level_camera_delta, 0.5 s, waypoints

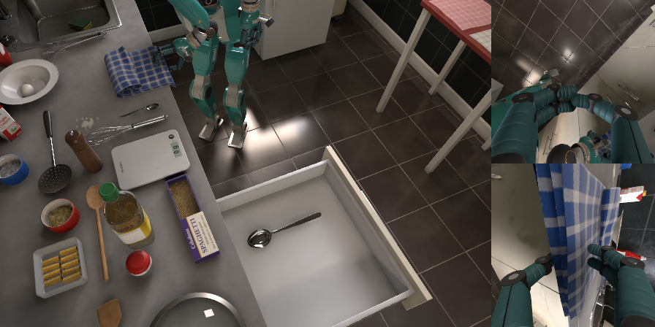R -330 924 1044, -81 50 -31, -47 -87 -18, 44, tips 0 -31 146, 12 30 147, -12 30 147. L 14 796 1001, 1 100 0, -52 0 -86, 0, tips 0 6 128, 12 -3 130, -12 -3 130. Base. Camera 1832, 0 84 54, 100 0 0

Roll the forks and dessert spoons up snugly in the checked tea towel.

R503497501500500500482t500509500i500491500m500491500 L500501500500500499500t500500501i500500500m500500500 B500500500
